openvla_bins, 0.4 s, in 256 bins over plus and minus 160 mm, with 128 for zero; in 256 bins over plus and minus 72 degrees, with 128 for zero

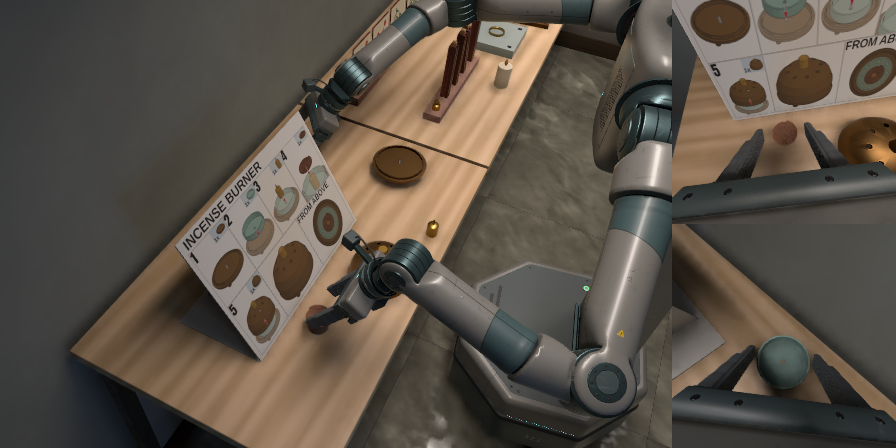R -122 -183 1562, -62 61 50, -19 -73 65, 106. L -22 158 1193, -52 35 78, 47 -65 60, 75. Camera 1867, 3 -67 -74

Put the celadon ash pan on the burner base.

128 128 128 128 128 128 181 128 128 128 128 128 128 148
